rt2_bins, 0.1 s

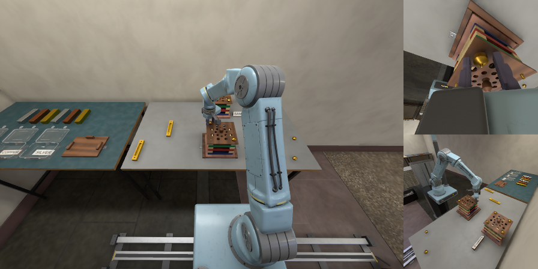R 591 145 162, -1 0 -100, 66 -75 -1, 37. Base. Camera 18 185 712, 66 0 -75, 0 -100 0

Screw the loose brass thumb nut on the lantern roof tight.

0 127 126 128 128 128 171 125 128 128 128
